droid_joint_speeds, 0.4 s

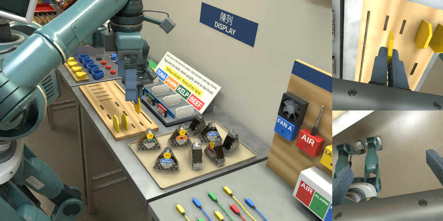R joints 165 58 -125 99 -49 115 -142, 324 -331 412, 0 0 -100, 0 -100 0, 110. L joints 83 36 -79 106 86 -98 -5, 435 122 117, 0 0 -100, -96 -26 0, 4. Torso joints 386. Base. Camera 229 -979 725, 24 83 -50, 97 -25 7

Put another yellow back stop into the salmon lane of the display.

[0.00, 0.01, 0.00, 0.01, 0.00, 0.00, 0.00, 0.00, 0.12, 0.31, 0.06, -0.49, 0.05, -0.07, -0.79, 1.00, 0.003, 0.000, 0.000, 0.000]
